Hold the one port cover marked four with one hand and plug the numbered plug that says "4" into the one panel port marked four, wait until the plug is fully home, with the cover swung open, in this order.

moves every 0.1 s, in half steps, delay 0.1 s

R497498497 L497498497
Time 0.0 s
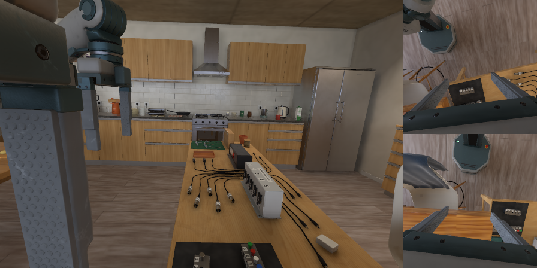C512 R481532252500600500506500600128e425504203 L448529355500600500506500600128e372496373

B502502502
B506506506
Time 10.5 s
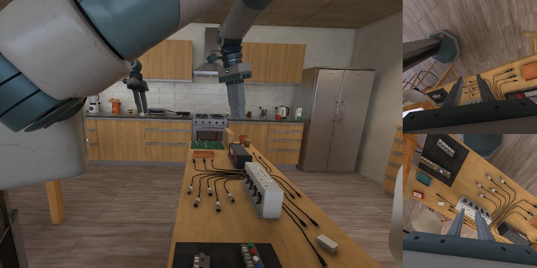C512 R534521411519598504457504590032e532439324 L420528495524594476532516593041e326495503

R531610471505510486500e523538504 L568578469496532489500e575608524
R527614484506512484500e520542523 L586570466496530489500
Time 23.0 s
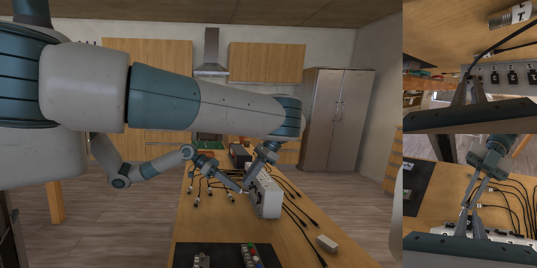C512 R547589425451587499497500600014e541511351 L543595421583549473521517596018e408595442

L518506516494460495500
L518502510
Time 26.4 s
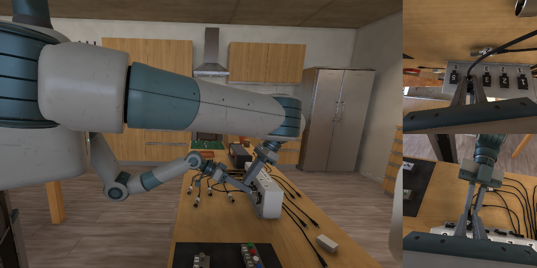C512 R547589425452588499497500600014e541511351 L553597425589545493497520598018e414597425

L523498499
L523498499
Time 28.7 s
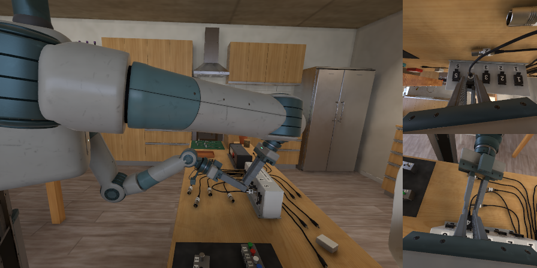C512 R547589425453588499497500600014e541511351 L547594425589546493497520598026e410598424

R493522493501500463500 L437440495515502519500
R493526493502500459500 L443426498518502522540
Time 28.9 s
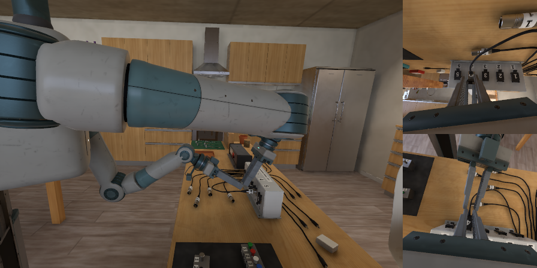C512 R547590425461592499498500600014e543509348 L543591424587550494497517599026e409598425

R497526495502500459500 L445430499521504527540
R498522493501500466500 L455438500520504529527
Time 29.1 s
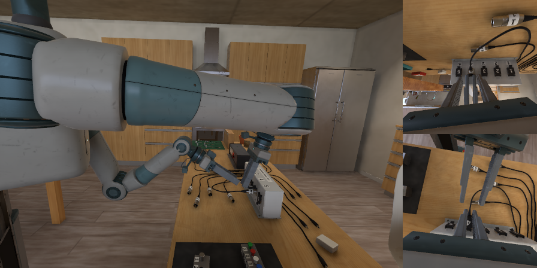C512 R546592425472596500498499600014e544507345 L538585424584554496497512599059e411597427

L462444501519502527500
R500508494499500489516 L470458500516502522500
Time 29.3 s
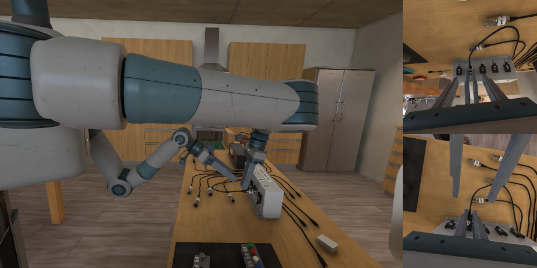C512 R546594425482598500497499600014e545504344 L534580425580561499497506600071e415595430

L482472500
hold
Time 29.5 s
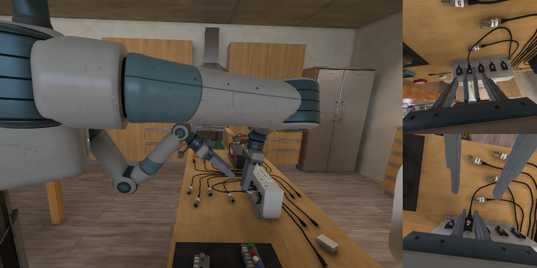C512 R546595424484599500497500600030e545504343 L532577425576565501497501600071e420593432

hold
R496486499
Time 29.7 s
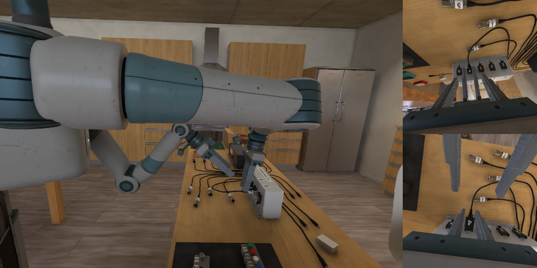C512 R547595424485599500498500600030e545504343 L532576424575566502498500600071e422592432

R497468500e500482503
R497444500500500500540e501466499 L497498500
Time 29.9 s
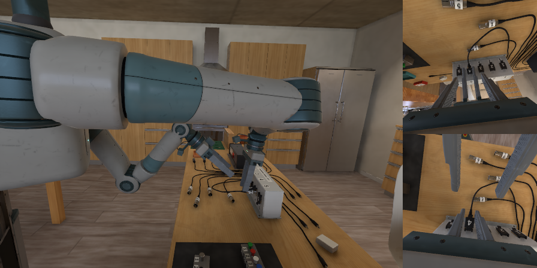C512 R546594424485599500497500600030e545503343 L532576425575567502498500600071e422592432

R497424500e503452497
R496412499
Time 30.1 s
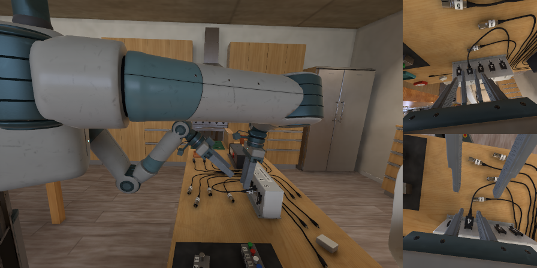C512 R547590424485599500497500600054e545501343 L532576425575567502498500600071e423592433

R499404499
R497408497
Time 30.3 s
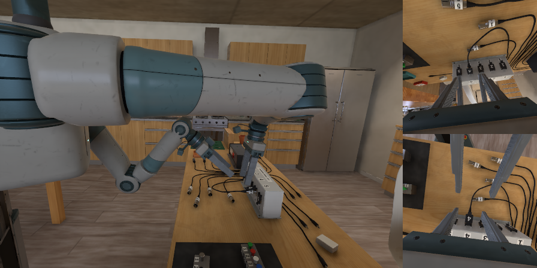C512 R547583424485599500498500600070e546497342 L532576425575567502498500600071e422592433

R497416500
R497434500
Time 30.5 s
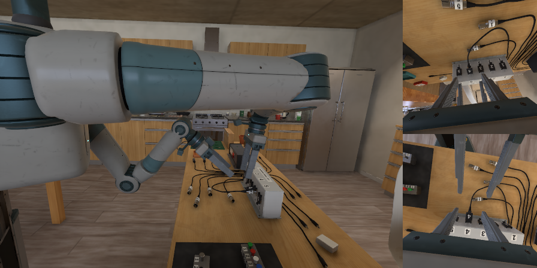C512 R547576424485599500497499600070e546493341 L532576425575567502498500600071e422592433

hold
hold
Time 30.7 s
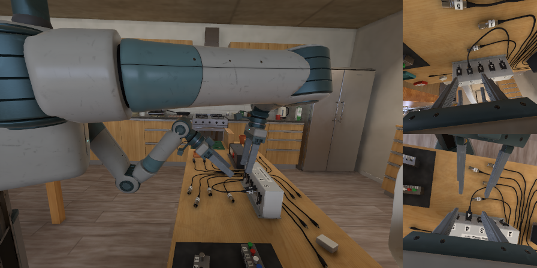C512 R547571424485599500497500600070e546490341 L532576425575567502498500600071e422592433

hold
hold
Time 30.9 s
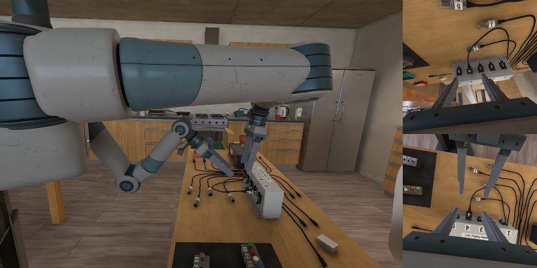C512 R546570424485599500497500600070e546489341 L531576425575567502498500600071e422592433

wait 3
R494498500
hold
hold
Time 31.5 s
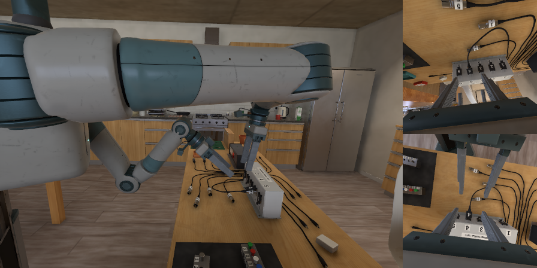C512 R546570424484599500497500600070e546488341 L532576425575567502498500600071e422592433

hold
L497498500
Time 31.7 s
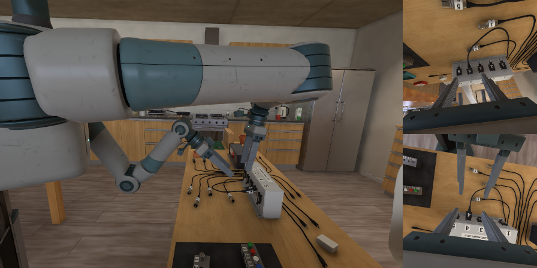C512 R546570424484599500497500600070e546488341 L532576425575567502498500600071e422592433

hold
hold
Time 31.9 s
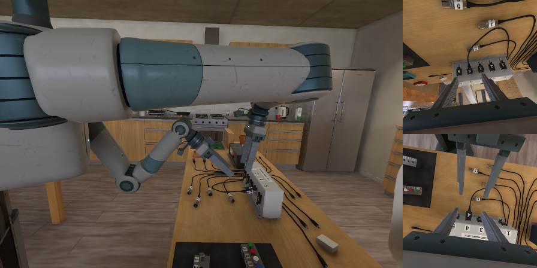C512 R546570424484599500497500600070e546488341 L532576425575567502498500600071e422592433

hold
hold
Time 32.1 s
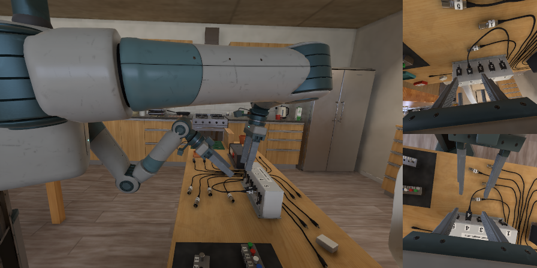C512 R546570424484599500497500600070e546488341 L531576425575567502498500600071e422592433

hold
hold
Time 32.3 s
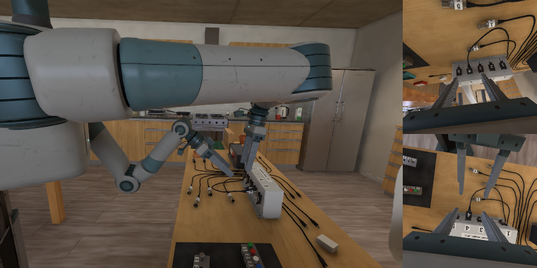C512 R546570424484599500497500600070e546488341 L531576425575567502498500600071e422592433

hold
hold
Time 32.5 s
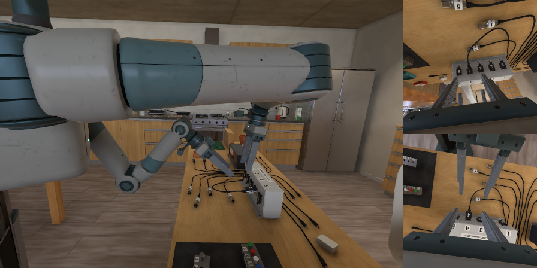C512 R546570424484599500497500600070e546488341 L531576425575567502498500600071e422592433

hold
hold
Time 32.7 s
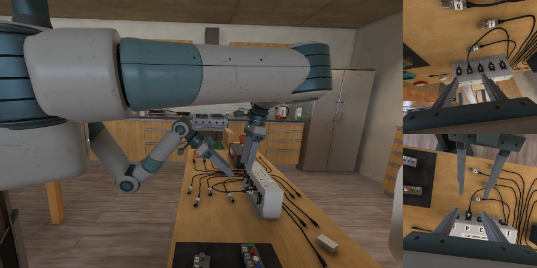C512 R546570424484599500497500600070e546488341 L531576425575567502498500600071e422592433

hold
hold
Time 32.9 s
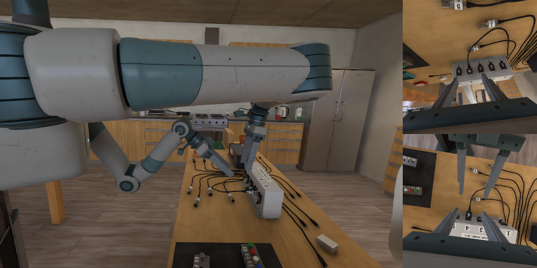C512 R546570424484599500497500600070e546488341 L531576425575567502498500600071e422592433

hold
hold
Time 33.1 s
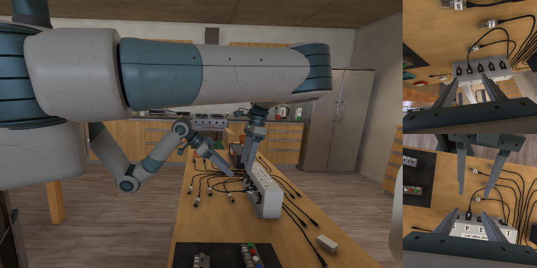C512 R546570424484599500497500600070e546488341 L531576425575567502498500600071e422592433

done
